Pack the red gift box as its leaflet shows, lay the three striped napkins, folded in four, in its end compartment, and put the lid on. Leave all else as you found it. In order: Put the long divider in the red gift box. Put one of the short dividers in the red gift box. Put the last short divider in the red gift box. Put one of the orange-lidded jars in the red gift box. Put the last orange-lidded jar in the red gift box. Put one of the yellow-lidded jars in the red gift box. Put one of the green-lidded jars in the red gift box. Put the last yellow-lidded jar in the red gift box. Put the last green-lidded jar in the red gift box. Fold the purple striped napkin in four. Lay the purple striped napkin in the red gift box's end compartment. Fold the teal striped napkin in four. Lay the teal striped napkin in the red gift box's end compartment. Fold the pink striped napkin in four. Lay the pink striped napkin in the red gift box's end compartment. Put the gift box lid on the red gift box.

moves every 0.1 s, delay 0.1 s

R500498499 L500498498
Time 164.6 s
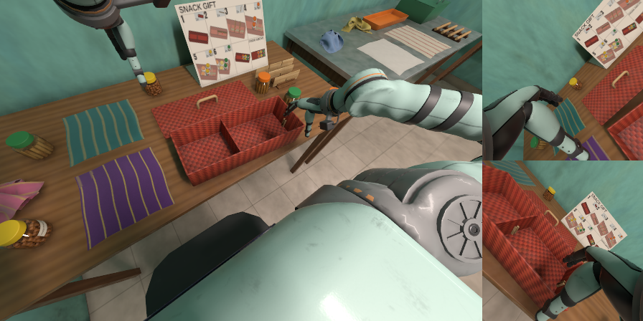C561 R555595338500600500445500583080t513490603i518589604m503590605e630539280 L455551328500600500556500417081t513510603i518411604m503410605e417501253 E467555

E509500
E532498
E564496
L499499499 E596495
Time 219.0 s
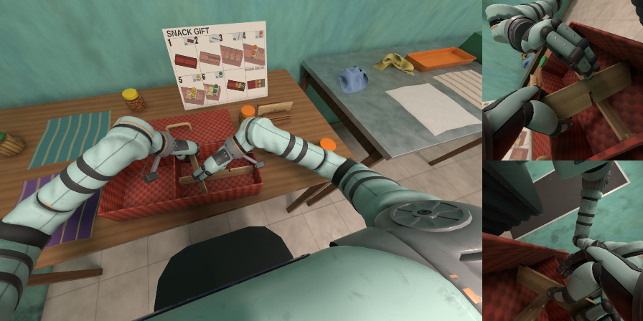C559 R482611302452588498432461438026t513520605i518559605m503559605e584600301 L468614318487597519410496457000t513466604i517457605m504458605e400590256 E483552

R499498499503503500500
R499498499504503499500
R499499498504502499500
R499499499504502499500
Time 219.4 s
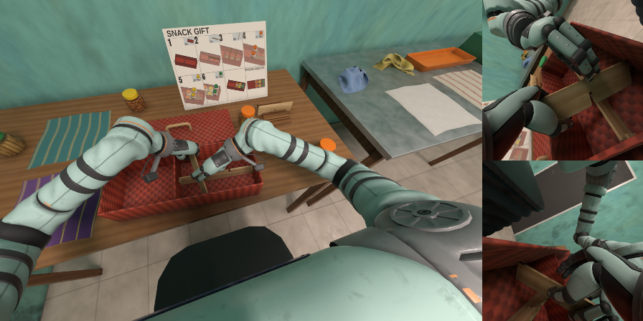C559 R481611302453588505429465439026t513520605i518559605m503559605e585601300 L468614318487597519410496457000t513466604i517457605m504458605e400590256 E483552

R499498499503503500500
R499498499503503500500
R499499498504502499500
R499499498504502499500
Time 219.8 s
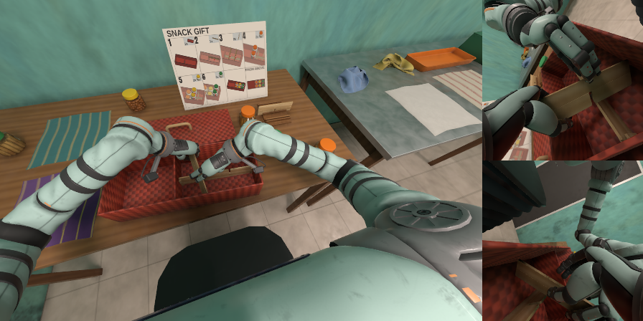C559 R481611302454588511426469440026t513520605i518559605m503559605e584601300 L468614318487597519410496457000t513466604i517457605m504458605e400590256 E483552

R499498499503503500500
R498499499503503500500
R498500500503502499500
R496503502503501499500
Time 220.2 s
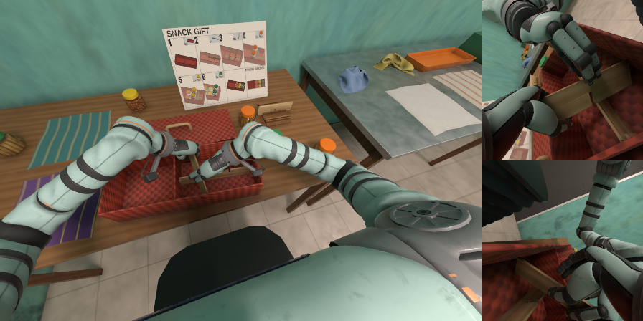C559 R480611302455588517424472441026t513520605i518559605m503559605e584602300 L468614318487597519410496457000t513466604i517457605m504458605e400590256 E483552

R494506503e493506497
R494506503
R496505503
hold
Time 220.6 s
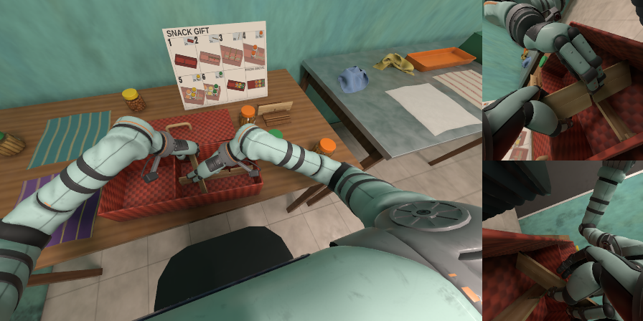C559 R478614304456587520423475441026t513520605i518559605m503559605e581603299 L468614318487597519410496457000t513466604i517457605m504458605e400590256 E483552

hold
hold
R500499499t500507500i500494500m500495500
hold
Ri500494500m500495500
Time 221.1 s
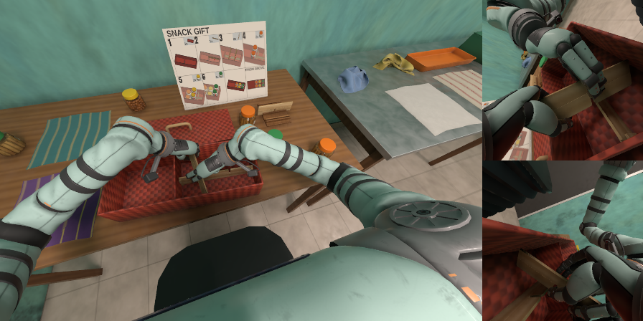C559 R477615304456587520423475441024t513521605i518558606m503558605e581604299 L468614318487597519410496457000t513466604i517457605m504458605e400590256 E483552

Rt500505500i500494500m500495500
Rt500505500i500494500m500495500
Rt500505500i500494500m500495500
Rt500505500i500493500m500495500
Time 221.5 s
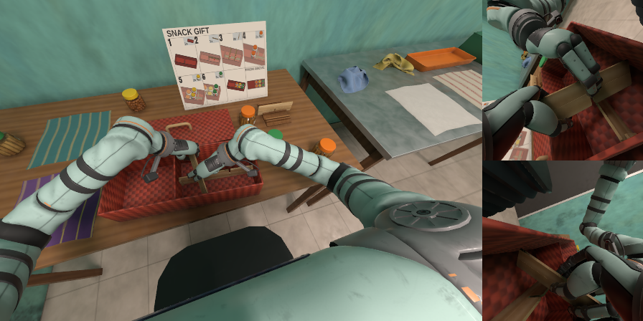C559 R477615304456587520423475441009t513528605i518550606m503551605e581604299 L468614318487597519410496457000t513466604i517457605m504458605e400590256 E483552

Rt500505500i500493500m500495500
Rt500506500i500496499m500495500
Rt500503499i500496499m500499500
Rt501508497i499493498m500499499
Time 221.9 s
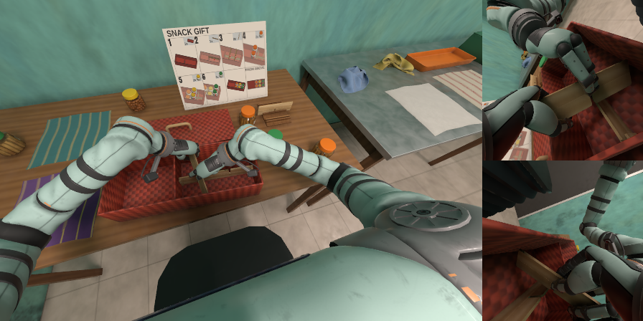C559 R477615304456587520423475441001t513532606i518545606m503546606e581604299 L468614318487597519410496457000t513466604i517457605m504458605e400590256 E483552

Rt501513494i499489496m500497497
Rt501515494i499488495m500496497
hold
hold
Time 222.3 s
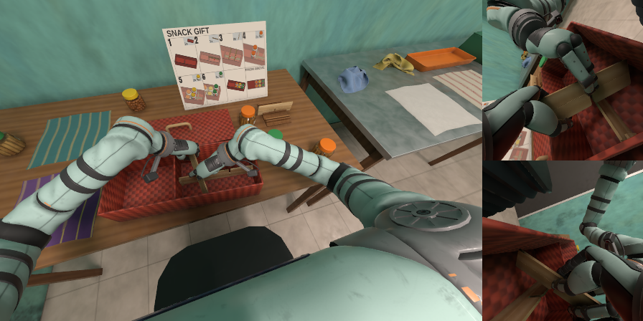C559 R477615304456587520423475441000t513533605i518544606m503545605e581604299 L468614318487597519410496457000t513466604i517457605m504458605e400590256 E483552

hold
Lt500501500i500499500m500497500
Lt500512502i501487502m499486502
Lt500524502i501475502m500474502
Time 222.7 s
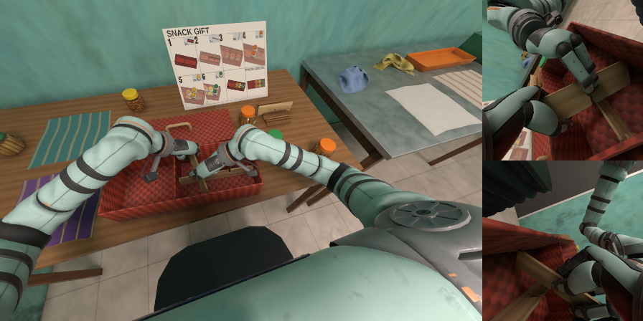C559 R477615304456587520423475441000t513533605i519544606m503545605e581604299 L468614318487597519410496457000t513467604i517456605m504456605e400590256 E483552

Lt500526500i500474500m500474500
Lt500519499i500481499m500482499
Lm500491499
hold
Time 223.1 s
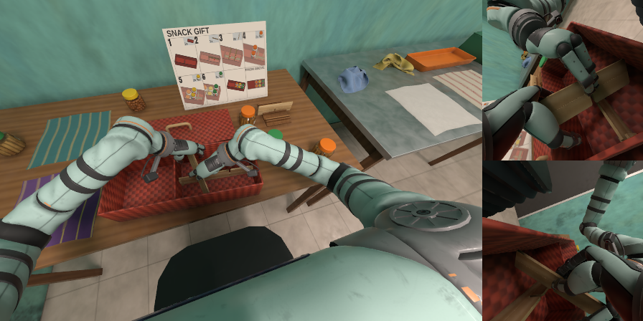C559 R477615304456587520423475441000t513533605i519544606m503546605e581604299 L468614318487597519410496457051t513492605i518428606m503429606e400590256 E483552

hold
hold
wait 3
Rt502515494 L500495500
L499490502e501498504
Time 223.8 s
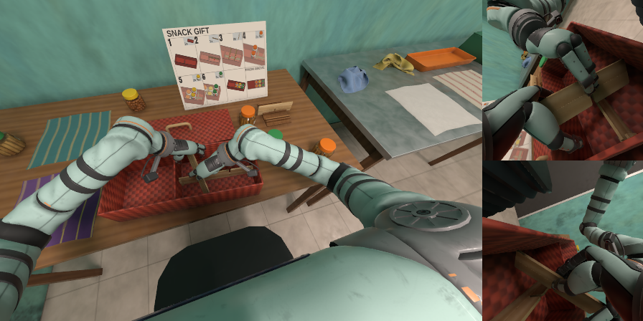C559 R477615304456587520423475441000t513533605i519544606m503546605e581604299 L468614318487597519410496457056t513495604i518426606m503427605e400590256 E483552

L498485504
L498482505
L498478506
L497474508
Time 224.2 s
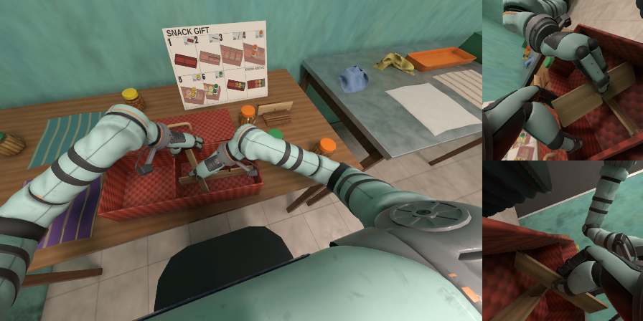C559 R477615304456587520423475441000t513533605i519544606m503546605e581604299 L467607321487597519410496457056t513495604i518426606m503427605e400587258 E483552

L496471510
L495469511
L490468508499497499500
L484471503499495498500
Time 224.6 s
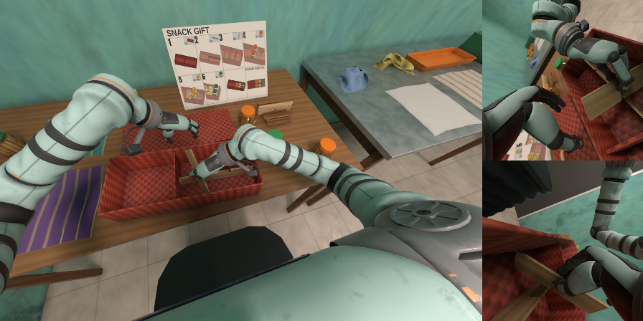C559 R477615304456587520423475441000t513533605i519544606m503546605e581604299 L465594325487597518410496456056t513495604i518426606m503427605e398578264 E483552

L476478495498493497500e486488491
L471483488497491497500e481492482
L469486485497490497500e479491478
L469486484496490496500e479490477
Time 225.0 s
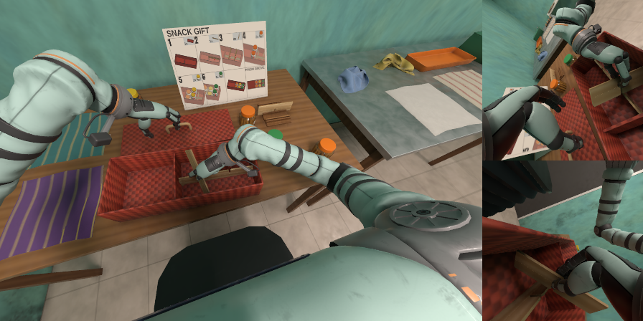C559 R477615304456587520423475441000t513533605i519544606m503546605e581604299 L453585323489598514416499446056t513495604i518426605m503427605e392572260 E483552

Rt503515494i497488495 L469486485496490496500
L469487485496490497500
L470487485496490497500
Ri500489496 L471487486497490497500
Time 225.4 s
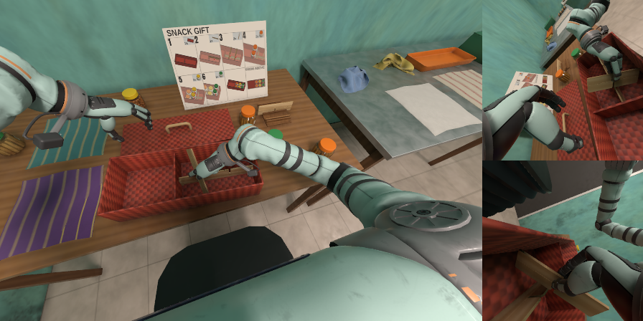C559 R477615304456587520423475441000t513533604i516545606m503546605e581604299 L440580316494600507425500433056t513495604i518426606m503427605e383566249 E483552

L474488487497491497500
L477489488497493497500
L480490490497494498500e494494484
L484492492498495499500e496496488
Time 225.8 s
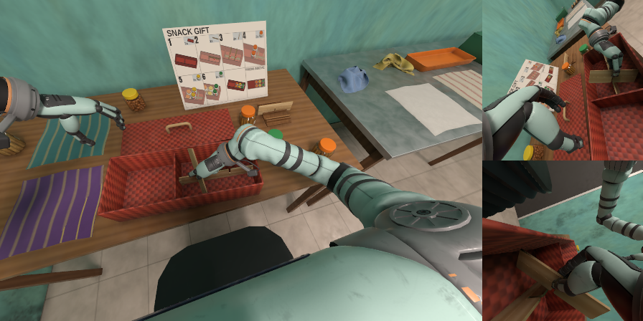C559 R477615304456587520423475441000t513534604i516545606m503546605e581604299 L428575310498600502435501424056t513495604i518426605m503427605e377560237 E483552

L489494494498496499500
L493496495499497499500
L496497497
hold
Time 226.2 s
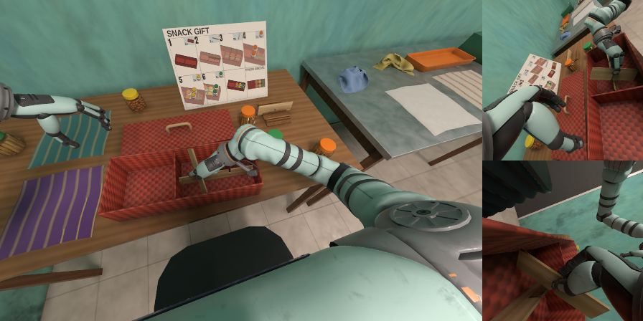C559 R477615304456587520423475441000t513534604i516545606m503546605e581604299 L423573308500600500439500421056t513495604i518426606m503427605e375558232 E483552

hold
hold
Rt502514495i500487495m501497499
hold
L502498500
